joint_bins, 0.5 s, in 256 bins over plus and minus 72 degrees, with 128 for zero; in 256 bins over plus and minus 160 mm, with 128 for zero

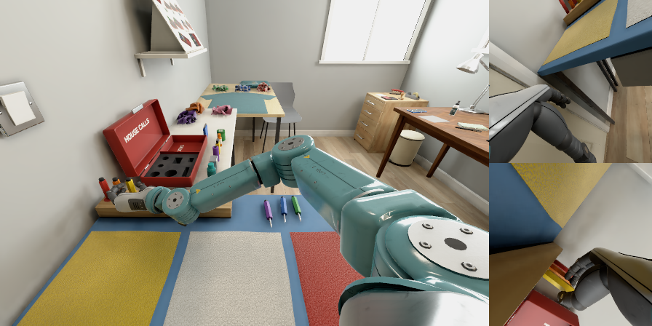R joints 89 45 -103 96 -29 -39 31, 705 -210 941, 93 -34 -12, 35 94 1, 25, tips 15 27 124, 21 67 125, 4 66 126. L joints -3 5 -36 144 -24 -99 25, 332 106 794, -3 0 -100, -100 0 3, 96, tips 15 12 123, 21 -106 124, 4 -106 125. Torso joints 237. Base. Head -50 32. Camera 155 -69 1313, 55 -65 -53, -77 -64 0

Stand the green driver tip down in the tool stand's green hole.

141 139 124 154 151 118 119 68 128 124 128 128 132 128 128 133 128 128 128 128 128 128 128 128 255 128 128 128 128 128 128 128 128 128 128 128 128 128 128 128
